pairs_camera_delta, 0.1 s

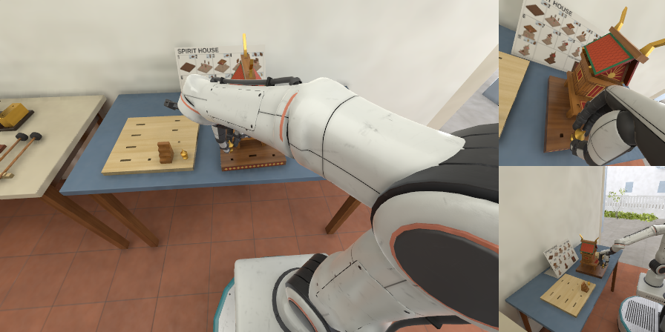R -68 -75 694, -3 63 78, 41 -70 58, 16, tips 22 46 176, 34 84 178, 8 83 177, -14 61 80, -31 59 72. Base. Head -4 51. Camera 615, 0 -63 -78

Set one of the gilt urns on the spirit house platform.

position x=+63 y=-10 z=+12 rotation rx=-0.5 ry=+7.4 rz=+7.5 grip=-15 thumb thumb_x=+2 thumb_y=+14 thumb_z=-4 index index_x=-1 index_y=-8 index_z=-3 middle middle_x=+1 middle_y=-6 middle_z=-3 ring ring_x=+0 ring_y=+0 ring_z=+0 little little_x=+1 little_y=+0 little_z=+0
